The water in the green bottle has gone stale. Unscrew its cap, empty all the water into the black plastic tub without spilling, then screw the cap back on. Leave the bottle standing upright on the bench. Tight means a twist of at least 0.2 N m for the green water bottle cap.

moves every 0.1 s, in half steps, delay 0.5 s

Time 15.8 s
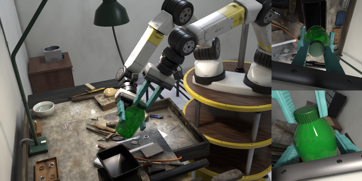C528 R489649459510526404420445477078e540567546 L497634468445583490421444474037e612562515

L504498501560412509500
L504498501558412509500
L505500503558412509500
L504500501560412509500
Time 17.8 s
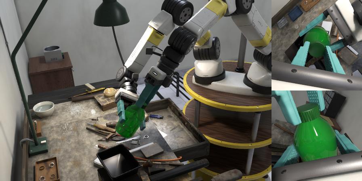C528 R489648459509525404420444478078e540567546 L497633468445583490530531590037e595561538

L504498501
hold
L506496501
L515482504
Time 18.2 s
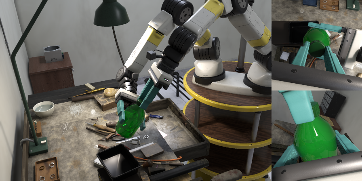C528 R489648459509526404420445478078e540567546 L498633468445583490470491595037e593562541

R500498500500500502500 L523466504
R489502494501500506500 L529456506
R472510486500502510500e492526477 L531456505
R445520474499504518500 L527464504
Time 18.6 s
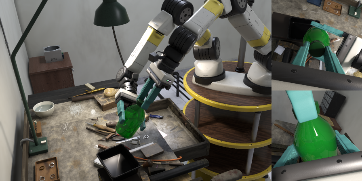C528 R489648459509526404420445478078e540567546 L498633468445583490467489594037e593562541

R425528463498506527500 L519474503
R411534459499508531500 L511486504
R406536458499508533500
R406534456499508535500e466584467 L504498501
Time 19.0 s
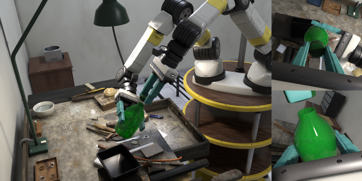C528 R487649457508526404421443478078e540569544 L502626469445583490467489594037e598557543

R411532459499508535500e469588470
R426526467499506533500
R446518476499502533500
R470510487501498532500
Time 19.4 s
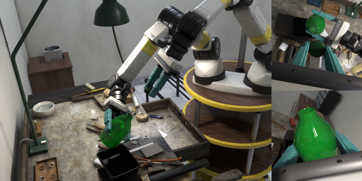C528 R470656449500526403433428481078e533583537 L505621470445583490467489594037e600555544

R487504494501496532500
R497498496501496530500
R500494498502496526500
R502494500503496522500
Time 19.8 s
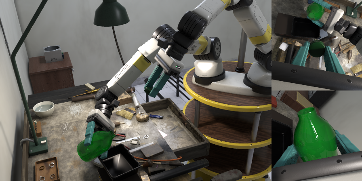C528 R453663440490524403452414484078e527598533 L505621470445583490467489594037e600555544

R502494500501496518500
R502494500501496516500
R502496500500496514500
R504496499502496512500
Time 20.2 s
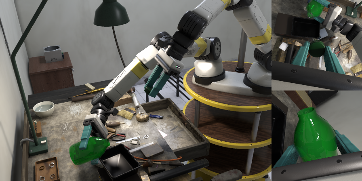C528 R449665438488522403473405482078e527601531 L505621470445583490467489594037e600555544

R504496501502498512500e505512491
R504496501500498510500
R504498499500498510500
R504498499502498510500
